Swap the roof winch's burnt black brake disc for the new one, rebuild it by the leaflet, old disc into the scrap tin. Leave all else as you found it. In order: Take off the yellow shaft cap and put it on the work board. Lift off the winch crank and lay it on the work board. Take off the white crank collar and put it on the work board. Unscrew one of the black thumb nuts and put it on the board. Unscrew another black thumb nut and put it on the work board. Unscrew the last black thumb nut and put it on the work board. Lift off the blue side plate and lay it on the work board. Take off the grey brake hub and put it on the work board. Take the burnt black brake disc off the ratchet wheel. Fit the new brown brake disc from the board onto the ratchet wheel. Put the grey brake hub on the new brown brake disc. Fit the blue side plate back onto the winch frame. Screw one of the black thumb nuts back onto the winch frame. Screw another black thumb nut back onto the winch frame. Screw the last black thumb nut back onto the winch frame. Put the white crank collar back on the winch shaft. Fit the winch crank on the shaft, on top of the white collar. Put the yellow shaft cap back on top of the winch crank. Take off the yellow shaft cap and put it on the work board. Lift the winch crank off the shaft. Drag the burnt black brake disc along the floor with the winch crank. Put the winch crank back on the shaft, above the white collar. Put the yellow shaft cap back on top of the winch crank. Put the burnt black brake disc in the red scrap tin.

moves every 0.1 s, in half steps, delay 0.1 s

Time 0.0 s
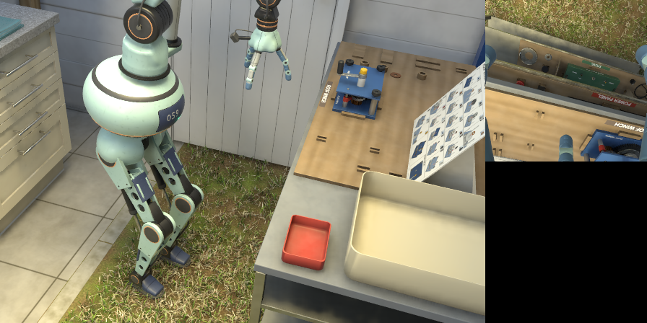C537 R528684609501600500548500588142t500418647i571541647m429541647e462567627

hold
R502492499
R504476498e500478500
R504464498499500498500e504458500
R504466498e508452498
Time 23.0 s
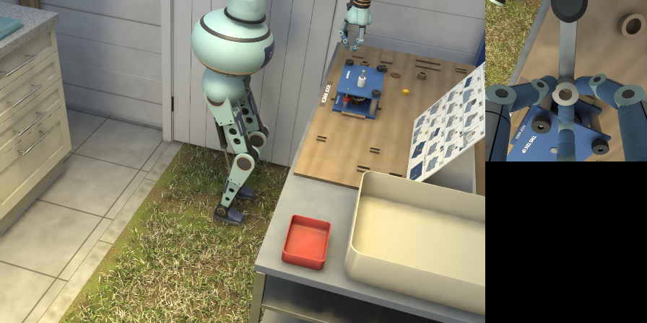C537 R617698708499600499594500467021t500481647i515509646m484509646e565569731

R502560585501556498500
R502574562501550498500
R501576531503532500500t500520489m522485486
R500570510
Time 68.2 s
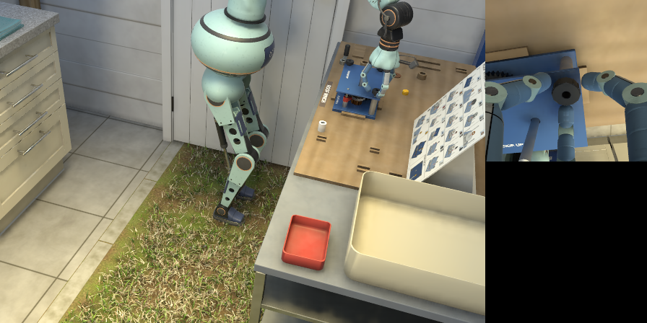C537 R625701629500600500418500443037t500474646i523514647m477513647e574601689

R500500500500598500500
R500500500500560500500
R500500500500522500500
hold
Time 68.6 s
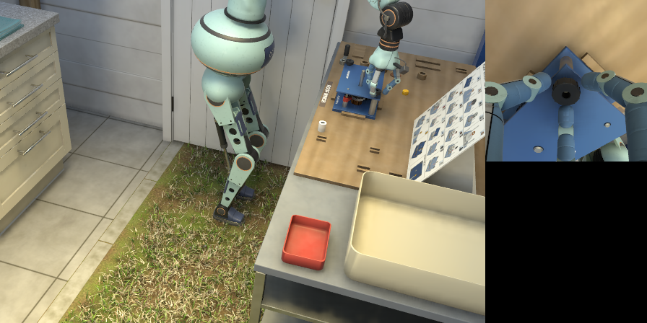C537 R625701629501600500400501506037t500474646i523514647m477513647e574601689

hold
Rt500505500i496497500m504498500
R500500500500498500500
R500500500500496500500t500505500i495497500m504498500
R500500500500494500500t500505500i495497500m504498500
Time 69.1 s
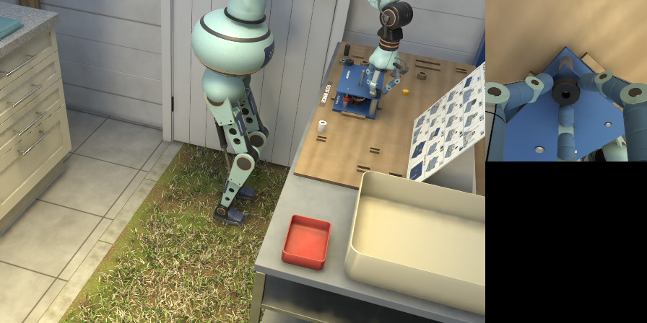C537 R625701629501600500400501507031t500477647i520512647m479512647e574601689

R500500500500486500500t500502500i495497500m504498500
R500500500500472500500t500499500i495497500m504498500
R500500500500440500500t500504498i496497497m504498498
R502500501500412500500t500510496i489493494m511495495
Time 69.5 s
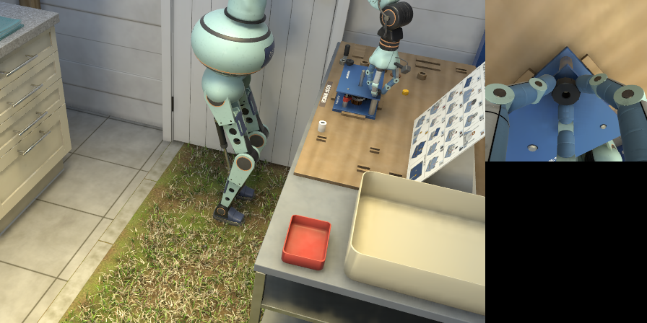C537 R625701629500600500400500495025t500479647i517510648m482510647e574601689

R502500501500398500500t500516493i482489489m518491490
R500498500500394500500t500515493i480488488m519490489
R500498500501394498500i481487488
R500498500501394498500
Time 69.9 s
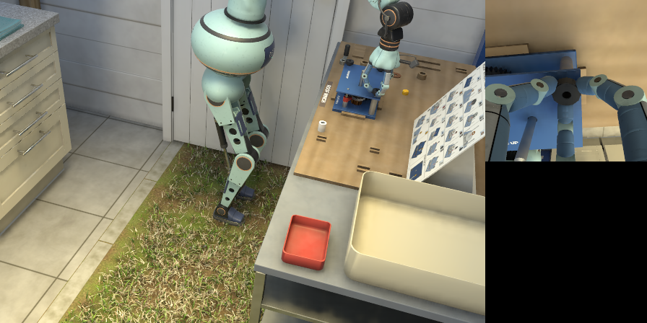C537 R625701629500600500422500438022t500481646i516511647m483509646e574601689

R500496500500396500500
R500496500500396500500m519492490
R500496500500394500500
R500496500501394498500
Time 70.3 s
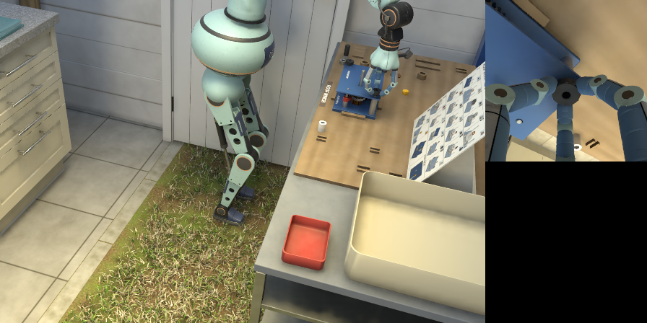C537 R625701629500600500499500400022t500481646i515511646m483508646e574601689

R500496500501394498500
R500496500500396500500
R500496500500396500500
R500494500500394500500
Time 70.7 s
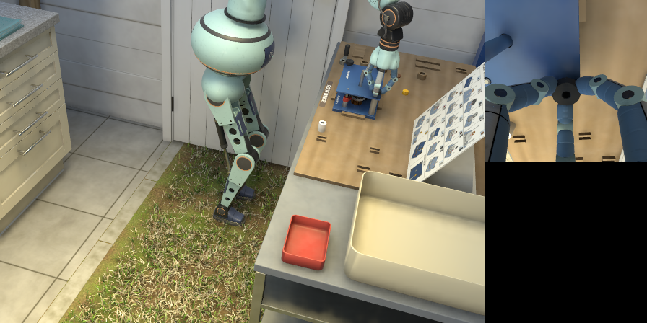C537 R625701629500600500571500429022t500481646i515511646m483509646e574601689

R499496502500394500500
R499500502500394500500
R500502500501394498500i482488489m519492490
R500500500501394498500
